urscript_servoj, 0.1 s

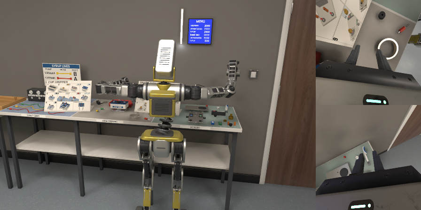R joints 78 62 -31 67 -127 87 8, 553 -587 1184, 65 -24 -72, -34 -94 0, 24. L joints 80 71 -79 101 -73 80 -58, 431 291 974, 3 -40 -92, -100 -6 0, 47. Torso joints 416. Base. Camera -1668 -116 1591, 95 9 -29, 9 -100 1
servoj([1.3642, 1.0893, -0.5452, 1.1630, -2.2171, 1.5108, 0.1335]) # right
rq_move(199) # right
servoj([1.4049, 1.2385, -1.3819, 1.7566, -1.2753, 1.3889, -1.0197]) # left
rq_move(147) # left
set_torso([0.416])
set_base([0.000, 0.000, 0.0000])

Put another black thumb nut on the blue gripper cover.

servoj([1.3523, 1.0943, -0.5430, 1.1695, -2.2129, 1.5045, 0.1374]) # right
servoj([1.3555, 1.2834, -1.3931, 1.8808, -1.2592, 1.2182, -0.8704]) # left
set_torso([0.419])
